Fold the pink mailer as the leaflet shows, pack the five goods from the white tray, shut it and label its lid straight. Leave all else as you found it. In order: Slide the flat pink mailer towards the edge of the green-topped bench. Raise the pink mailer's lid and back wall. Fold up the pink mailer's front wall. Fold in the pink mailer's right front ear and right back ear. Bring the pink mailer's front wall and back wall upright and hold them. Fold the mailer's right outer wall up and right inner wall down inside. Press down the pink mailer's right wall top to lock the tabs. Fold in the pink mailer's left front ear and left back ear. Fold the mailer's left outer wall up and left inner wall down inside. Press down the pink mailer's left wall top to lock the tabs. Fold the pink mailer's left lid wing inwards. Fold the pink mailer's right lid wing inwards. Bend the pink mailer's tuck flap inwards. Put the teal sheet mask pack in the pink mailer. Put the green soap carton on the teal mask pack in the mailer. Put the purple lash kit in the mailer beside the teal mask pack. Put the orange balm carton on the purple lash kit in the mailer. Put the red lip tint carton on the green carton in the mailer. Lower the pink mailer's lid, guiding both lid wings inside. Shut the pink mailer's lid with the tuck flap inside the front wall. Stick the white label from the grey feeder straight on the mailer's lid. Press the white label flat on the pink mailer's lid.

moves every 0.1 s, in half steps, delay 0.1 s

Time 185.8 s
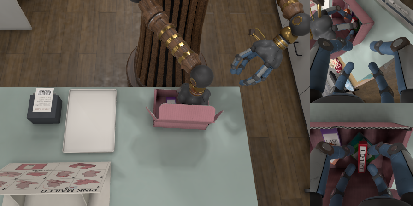C566 R550786369500600500567500426051t500465679i535501679m501536679r465500679e493700456 L600753391440571463505550587060t500540679i540500679m500460679r460500679e620701519

R480444505502500499500t500490500i510499500m499510500r489500500
R465458506t500488500i512500500m500512500r488500500
R449486509504498500500i509500500m500509500
R442498508
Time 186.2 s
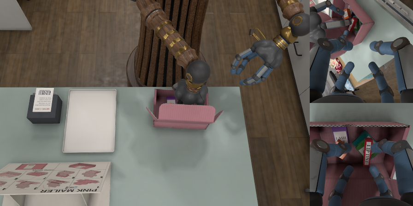C566 R545778370500600501568500426071t500454679i545500679m500545679r455500679e491701458 L600753391440571463505550587060t500540679i540500679m500460679r460500679e620701519

R444498507503500501500r498500500
R451510508503500501500
R463524507
R477538507
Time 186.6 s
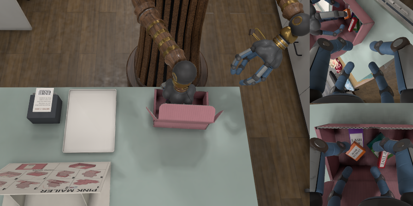C566 R533780371500600503568502427076t500452679i548500679m500548679r453500679e488703463 L600753391440571463505550587060t500540679i540500679m500460679r460500679e620701519

R485546505
R491544504
R495540503
R497540504
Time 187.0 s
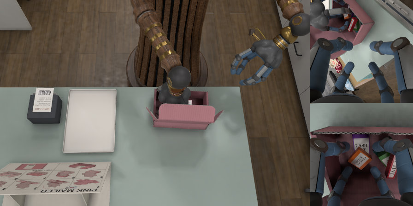C566 R531790372500600503568503427076t500452679i548500679m500548679r452500679e488703463 L600753391440571463505550587060t500540679i540500679m500460679r460500679e620701519

R499536503
R499520503
hold
R498500501
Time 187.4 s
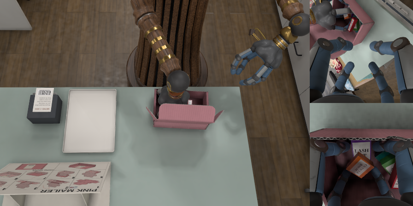C566 R531796372500600503568503427075t500452679i548500679m500547679r452500679e488703462 L600753391440571463505550587060t500540679i540500679m500460679r460500679e620701519

Rt500503500i497500500m500498500r502500500
Rt500505500i495500500m500496500r505500500
Rm500496500
Rt500505500i495500500m500495500r505500500
R497498504t500505500i495500500m500496500r505500500
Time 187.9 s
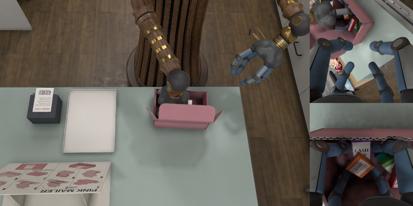C566 R531796372500600503568502427069t500456679i544500679m500545679r456500679e488703462 L600753391440571463505550587060t500540679i540500679m500460679r460500679e620701519

Rt500505500i495500500m500496500
Rt500499500i501500500m500495500r505500500
Rm499500500r505500500
hold
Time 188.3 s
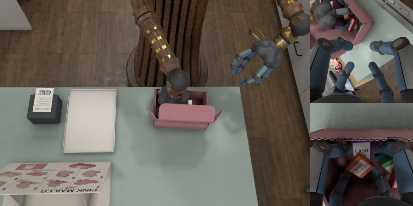C566 R531796372500600503568502427062t500459679i542501679m500541679r461500679e488703462 L600753391440571463505550587060t500540679i540500679m500460679r460500679e620701519

Rm500501500r505500500
Rt500503499i495499499m500495499r503500499
Rt500507498i489499497m501489497r508500497
Rt500511496i484500494m500485494r512500494
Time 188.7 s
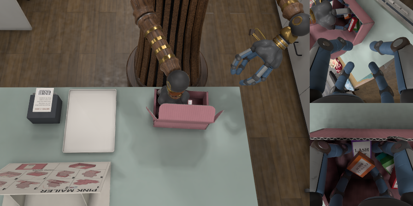C566 R531796372500600503568502427063t500458679i543500679m500541679r465500679e488703462 L600753391440571463505550587060t500540679i540500679m500460679r460500679e620701519

Ri485500494r512500494
Ri485498494m501490496r508501496
Rm503491497r505501498
Rt500508497
Ri485496495r504501499
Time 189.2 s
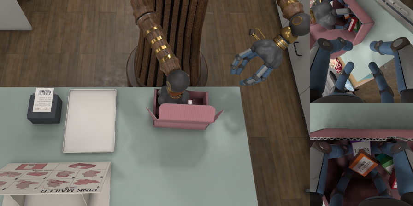C566 R531796372500600503568502427053t500461678i540502678m499534677r471499676e488703462 L600753391440571463505550587060t500540679i540500679m500460679r460500679e620701519

hold
R498498501
R496498497
R497498493i485496494m504492497
R496498491
R496498491t500506498i488497496m503494498r503501499
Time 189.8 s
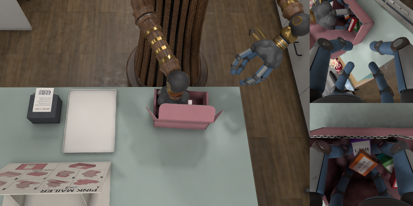C566 R530796371500600503568502427053t500461678i541501679m499534677r471499676e488703461 L600753391440571463505550587060t500540679i540500679m500460679r460500679e620701519

Rt500502499i496499499m500498499r501500500
Rt500499500i501500500m499500500r499500500
Rt500499500i501500500m499501500r498500500
Rt500498500i501500500m500502500r497500500
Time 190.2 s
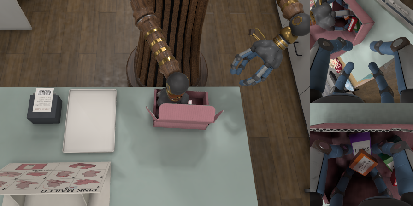C566 R530796369500600503568502427055t500460678i542501679m499535677r471499676e488702460 L600753391440571463505550587060t500540679i540500679m500460679r460500679e620701519

Rt500498500i502500500m500503500r497500500
R498498501t500494500i505499499m501508500r492500500
Rt500492501i507499500m501509501r486501502
Rt500494501i504499500m501508501r487501502
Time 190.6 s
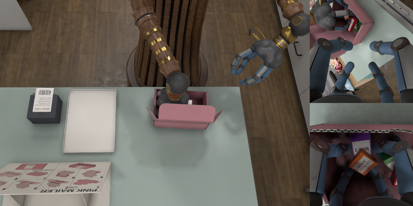C566 R530796369500600503568502427061t500457678i544501679m499538677r467499676e488702460 L600753391440571463505550587060t500540679i540500679m500460679r460500679e620701519

Rt500496500i501499500m501505501r490501502
Rt500497500m500503501
hold
hold
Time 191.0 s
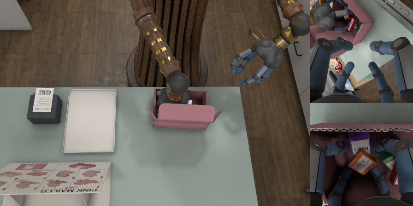C566 R530796369500600503568502427077t500450679i548500679m500547679r453500679e488702460 L600753391440571463505550587060t500540679i540500679m500460679r460500679e620701519

Rm500501500
Rr499500500
R499498503
R499488503e500488496 L496488502e500490496
R497472504t500501500e500472496 L497472504e500474496
R496462502t500502500e500462496 L499462503e498464496
R498466501t500503500e502464495 L499466503e500466496
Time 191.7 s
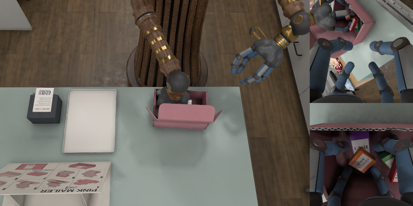C566 R530793369500600503568502427078t500450679i548500679m500547679r452500679e488700460 L600750391440571463505550587060t500540679i540500679m500460679r460500679e620698519

R498478501e501476493 L498478501e500480496
Rt500501500
hold
hold
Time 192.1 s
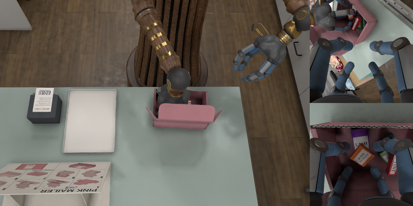C566 R530788369500600503568502427075t500452679i548500679m500548679r452500679e488694460 L600745391440571463505550587060t500540679i540500679m500460679r460500679e620693519

R499498503 L497496504
hold
R497476508501500497500t500498500i502500500m500502500r498500500
R494438514501500493500
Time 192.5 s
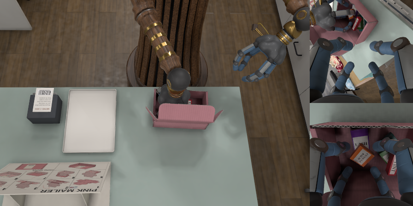C566 R530788369500600503568502427075t500452679i548500679m500548679r452500679e488695460 L600745391440571463505550587060t500540679i540500679m500460679r460500679e620693519

R490422529498502483500
R484434550495502471500
R468450558495500467500
R449462551497500466500
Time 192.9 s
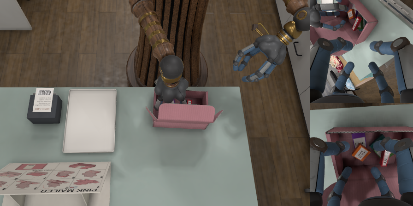C566 R529774375512599501567492426079t500451679i550500679m500549679r451500679e485697473 L600745391440571463505550587060t500540679i540500679m500460679r460500679e620693519

R428478535498500468500
R406492517499500470500
R390500507499500471500
R387502506500500473500
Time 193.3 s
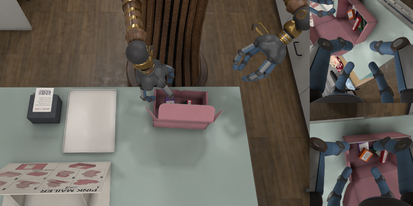C566 R515769383536593498563475427079t500451679i550500679m500549679r450500679e482699488 L600745391440571463505550586060t500540679i540500679m500460679r460500679e620693519

R392502501502502477500 L498500496502500499500
R400500495505506478500 L497502490505500502500
R420496481510510480500 L497508470511500504500t500506500i506500500m500494500r495500500
R444494463518516482500 L494514447519502506500t500510500i510500500m500490500r490500500
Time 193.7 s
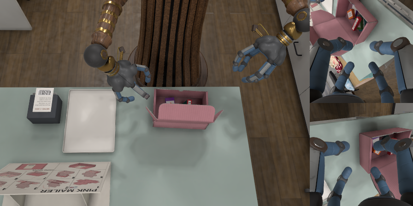C566 R492769383553585498556464425079t500451679i550500679m500549679r450500679e479699485 L600746390440571464505548587060t500540679i540500679m500460679r460500679e619694517

R467492449524520486500 L494518432523502507500r491500500
R484490448524522490500 L493518430525500506500
R494490452523520493500 L492516437525500506500
R498490454522520494500 L492514442523500507500
